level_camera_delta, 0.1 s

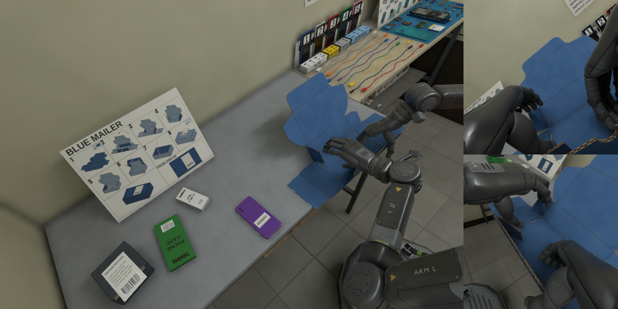R 396 746 567, -1 92 -38, -94 13 32, 70, tips 16 4 124, 21 89 125, 4 89 125, -12 89 121, -27 90 109. L 263 704 541, -34 82 46, 49 58 -66, 68, tips 15 -6 125, 21 -89 125, 4 -89 125, -13 -90 121, -28 -91 109. Base. Camera 1575, -11 76 64, 99 14 0

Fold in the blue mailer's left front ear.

R505512495496499495499t500501500i500500500m500500500r497501503l500502500 L502501500500500500501t501501500i500500500m500501500r500500500l500500500 B500500500
